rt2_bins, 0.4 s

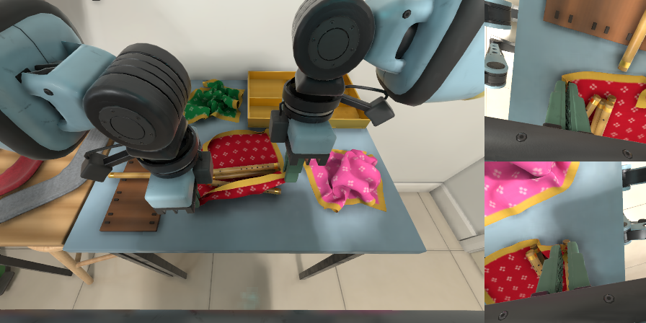R 434 -83 69, -16 1 -99, -99 0 16, 8. L 395 86 42, 0 -1 -100, 100 3 0, 3. Base. Head 0 54. Camera 244 0 366, 58 0 -81, 0 -100 0

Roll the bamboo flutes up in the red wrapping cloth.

0 113 123 124 128 108 128 245 127 127 127 128 128 128 255 128 128 128 128 128
